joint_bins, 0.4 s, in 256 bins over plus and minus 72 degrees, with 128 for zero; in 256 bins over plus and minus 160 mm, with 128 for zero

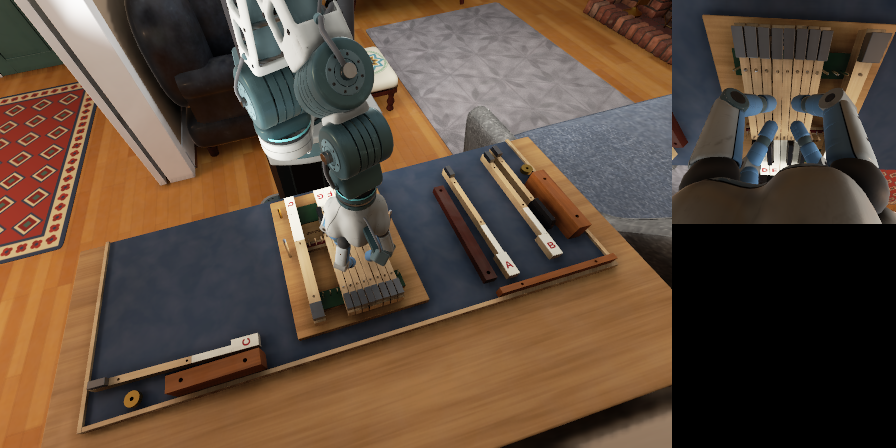R joints 18 -33 3 138 0 39 149, 467 16 91, 0 0 -100, -69 -72 0, 34, tips 0 -27 158, 27 0 157, 0 26 157, -26 0 158. Torso joints 539. Base. Camera 751 -75 621, -55 11 -83, 29 96 -6

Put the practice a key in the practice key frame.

127 112 122 124 128 138 97 55 128 128 128 128 128 128 128 128 128 128 128 128 128 128 128 128
